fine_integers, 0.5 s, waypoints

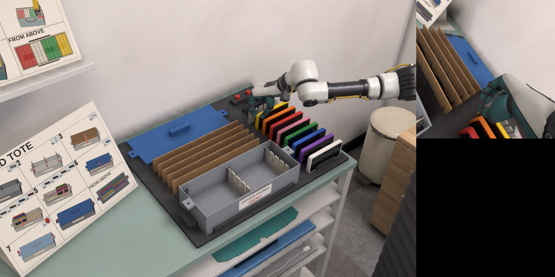R 453 -530 122, 11 -5 -99, 86 -51 11, 10, tips 15 34 124, 23 59 125, 6 59 125, -10 40 66, -21 39 60. Base. Camera 692 678 1106, -4 -74 -67, -100 7 -1
45338,-53040,12185,26454,15109,1036,1013,1476,3413,12403,2322,5940,12502,605,5912,12505,-998,3995,6610,-2148,3866,5954,0,0,0

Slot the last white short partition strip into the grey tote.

41916,-63064,11205,29095,8868,446,998,1472,3410,12404,2323,5933,12502,673,5871,12500,-1004,4005,6564,-2125,3865,5953,5,-13,1
